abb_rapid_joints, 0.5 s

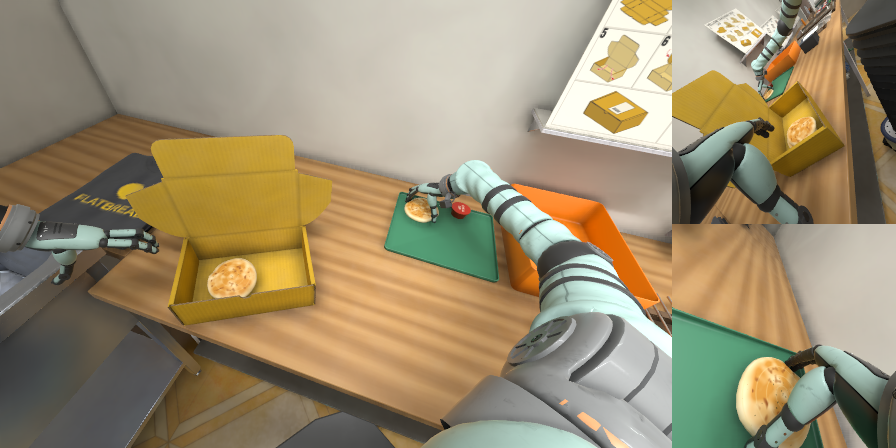R joints 17 66 -2 64 97 -61 -10, 485 -608 836, 0 0 -100, 100 4 0, 81, tips 13 -16 101, 17 90 104, 3 92 104. L joints 64 42 -37 77 129 -99 -26, 542 118 967, -1 -8 -100, 8 99 -8, 81, tips 13 31 89, 18 -110 90, 4 -110 91. Torso joints 246. Base. Head -32 40. Camera 129 -46 1373, 57 -40 -72, -53 -85 6
T_ROB_R: MoveAbsJ [16.5,66.2,-2.0,64.0,97.3,-60.6,-9.6], vmax, fine, tool0;
T_ROB_R: g_MoveTo 80.6;
T_ROB_R: Set_thumb [12.6,-16.1,100.7];
T_ROB_R: Set_index [17.3,90.0,103.6];
T_ROB_R: Set_middle [3.5,92.0,104.2];
T_ROB_L: MoveAbsJ [64.2,41.7,-36.6,76.8,129.1,-98.5,-26.2], vmax, fine, tool0;
T_ROB_L: g_MoveTo 80.6;
T_ROB_L: Set_thumb [12.7,31.1,88.7];
T_ROB_L: Set_index [18.3,-109.8,89.5];
T_ROB_L: Set_middle [3.5,-110.3,90.9];
Set_torso [246.4];
Set_base [0.0,0.0,0.0];
Set_head [-31.9,40.0];

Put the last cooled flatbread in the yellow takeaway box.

T_ROB_R: MoveAbsJ [16.7,66.1,-2.1,63.8,97.3,-60.7,-9.7], vmax, fine, tool0;
T_ROB_R: g_MoveTo 27.8;
T_ROB_R: Set_thumb [13.3,23.5,106.8];
T_ROB_R: Set_index [17.2,58.0,104.4];
T_ROB_R: Set_middle [4.0,67.1,104.0];
T_ROB_L: MoveAbsJ [64.2,41.6,-36.7,76.8,129.0,-98.5,-26.2], vmax, fine, tool0;
T_ROB_L: Set_thumb [12.6,31.2,88.6];
T_ROB_L: Set_index [18.2,-109.9,89.5];
T_ROB_L: Set_middle [3.6,-110.4,90.8];
Set_base [0.0,-0.1,0.0];
